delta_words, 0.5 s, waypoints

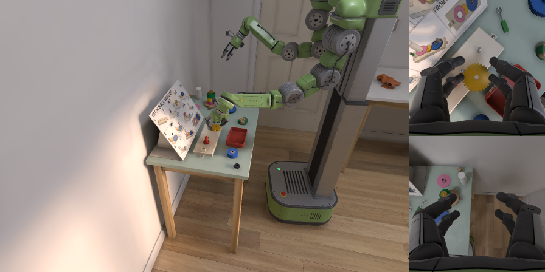R 128 602 1707, -56 82 11, 19 0 98, 70, tips 18 -43 147, 18 43 147, -18 43 147, -18 -43 147. L 34 794 1169, -22 85 48, 91 0 42, 43, tips 18 29 147, 18 -30 147, -18 -32 147, -18 31 147. Base. Camera 902, -2 60 80, 100 3 0

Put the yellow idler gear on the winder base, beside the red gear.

R right 0 tipaway 0 open 1t500500500i500501500m500501500r500500500 L right 0 open 1t500500500i500499500m500528491r500471491 B502523481
